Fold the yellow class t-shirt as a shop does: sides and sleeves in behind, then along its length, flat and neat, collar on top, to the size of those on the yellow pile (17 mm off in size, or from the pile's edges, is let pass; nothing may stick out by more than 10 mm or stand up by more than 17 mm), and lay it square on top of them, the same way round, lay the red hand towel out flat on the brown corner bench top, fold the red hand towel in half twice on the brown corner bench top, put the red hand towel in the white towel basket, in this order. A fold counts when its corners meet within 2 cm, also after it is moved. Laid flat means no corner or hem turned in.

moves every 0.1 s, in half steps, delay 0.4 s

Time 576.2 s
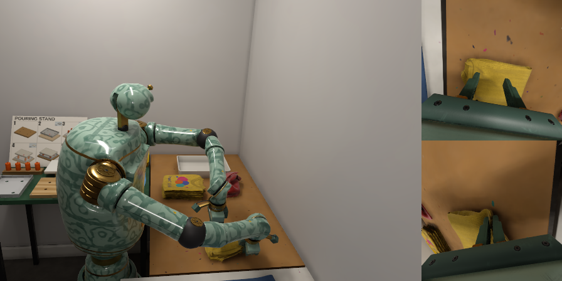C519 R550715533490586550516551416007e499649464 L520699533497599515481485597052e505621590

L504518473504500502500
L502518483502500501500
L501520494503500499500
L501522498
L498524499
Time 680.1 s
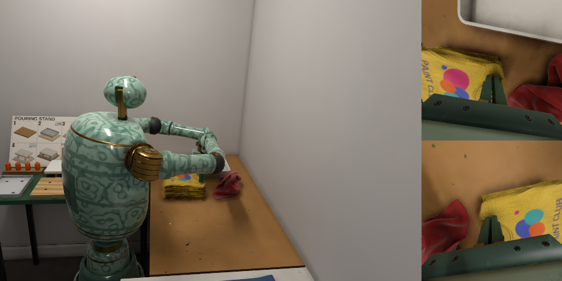C519 R501696640487599497402486484003e514638569 L496695668486599498598514516004e433637678

R483468489 L481468502
R476468486 L475468501500502500500
R470468483 L468468502
R467470481 L465468503
R465470480 L464470505
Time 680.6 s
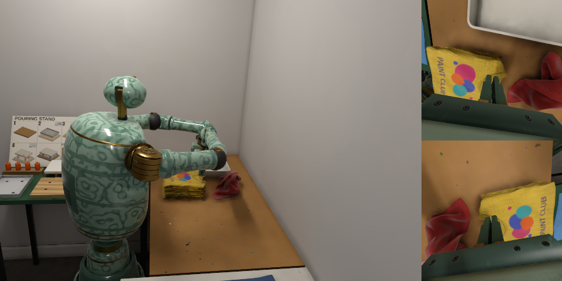C519 R500687639487599497402486484003e516632569 L495686668486599498598514516004e432631679

R467472481 L465472503
R470476483 L468474502
R475482483 L472480502
R479486488 L479484501
R486490493 L487490500
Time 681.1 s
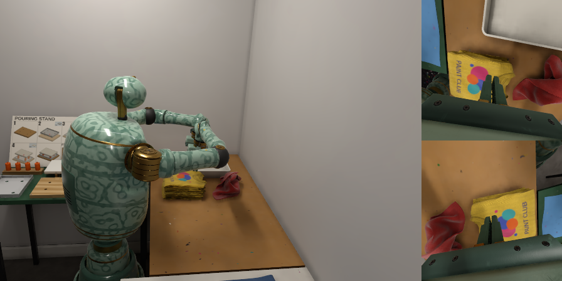C519 R491678634487599498402487484003e518628566 L485677669487599498598514516004e423625686

R493496496 L493496501
L497498501
hold
hold
R495500497 L496500496
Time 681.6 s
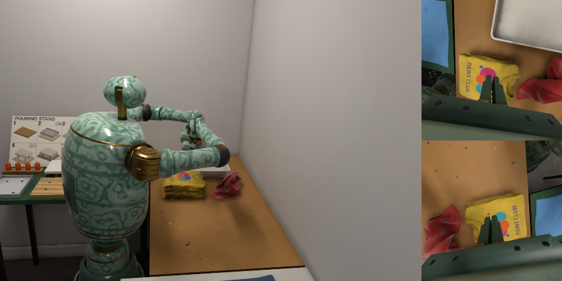C519 R486675632487599497402486484003e519627565 L480674669486599497598514516004e419622688

R488502496499500502500 L490504493
R479506496500500504500 L480508490501500503500
R473512496500500504500 L474510485
R468514493500500504500 L470512480498500504500
R462516490499500506500 L464516478498500504500
R458520490498500508500 L461518476499500506500
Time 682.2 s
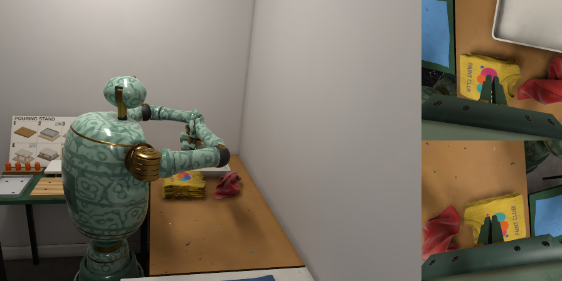C519 R485675631486599497402485484003e519629566 L479675668486599497598514516004e418622689

R455522491498500508500 L456520476499500506500e480514508
R455522491499500506500e488536505 L456522476499500506500
R455524491499500506500 L457522474
R458524490498500508500 L459524475500500504500
R460524491498500508500 L461524476499500506500
